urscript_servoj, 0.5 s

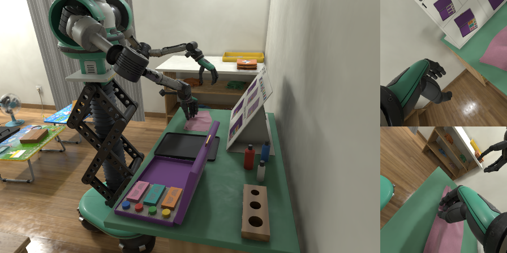R joints 65 33 -103 90 -99 27 147, 406 2 817, 11 1 -99, 9 100 2, 10, tips 14 34 125, 21 64 127, 4 54 126, -12 56 122, -28 57 109. L joints 16 39 -17 101 41 -66 0, 505 256 925, -1 1 -100, -94 34 2, 51, tips 14 -13 124, 21 -79 126, 4 -79 125, -12 -80 121, -27 -82 109. Torso joints 367. Base. Camera 499 -1200 1358, -6 89 -45, 100 6 -2
servoj([1.1286, 0.5770, -1.8043, 1.5688, -1.7312, 0.4626, 2.5667]) # right
rq_move(229) # right
set_thumb([0.014, 0.034, 0.125]) # right
set_index([0.021, 0.064, 0.127]) # right
set_middle([0.004, 0.054, 0.126]) # right
set_ring([-0.012, 0.056, 0.122]) # right
set_little([-0.028, 0.057, 0.109]) # right
servoj([0.2815, 0.6782, -0.2902, 1.7663, 0.7223, -1.1598, 0.0046]) # left
rq_move(120) # left
set_thumb([0.014, -0.013, 0.124]) # left
set_index([0.021, -0.079, 0.126]) # left
set_middle([0.004, -0.079, 0.125]) # left
set_ring([-0.012, -0.080, 0.121]) # left
set_little([-0.027, -0.082, 0.109]) # left
set_torso([0.367])
set_base([0.000, 0.000, 0.0000])

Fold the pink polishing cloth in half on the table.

servoj([1.1289, 0.5767, -1.8078, 1.5656, -1.7352, 0.4683, 2.5698]) # right
rq_move(255) # right
set_thumb([0.016, 0.047, 0.123]) # right
set_index([0.021, 0.054, 0.125]) # right
set_middle([0.004, 0.047, 0.126]) # right
set_ring([-0.012, 0.048, 0.122]) # right
set_little([-0.028, 0.050, 0.109]) # right
servoj([0.2824, 0.6780, -0.2904, 1.7653, 0.7226, -1.1599, 0.0041]) # left
rq_move(119) # left
set_thumb([0.014, -0.013, 0.125]) # left
set_middle([0.004, -0.079, 0.126]) # left
set_ring([-0.013, -0.080, 0.121]) # left
set_base([0.000, 0.000, -0.0002])
